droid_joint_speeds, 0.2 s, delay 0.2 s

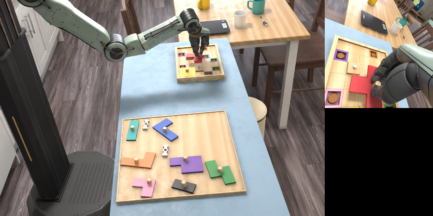R joints -16 35 74 28 -85 -48, 684 290 893, 0 -1 -100, 37 93 -1, 6, tips 20 43 148, 30 68 150, 8 69 149, -14 51 68. Torso joints 640. Base. Camera 747 -1364 1848, -13 78 -61, 99 9 -9

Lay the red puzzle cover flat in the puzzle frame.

[-0.02, -0.01, -0.12, 0.01, 0.12, -0.10, 1.00, 0.000, 0.000, 0.000, 0.000, 0.000, 0.000, 0.000, 0.000, 0.000, 0.000, 0.000, 0.000, 0.000, 0.000, 0.000, 0.00]
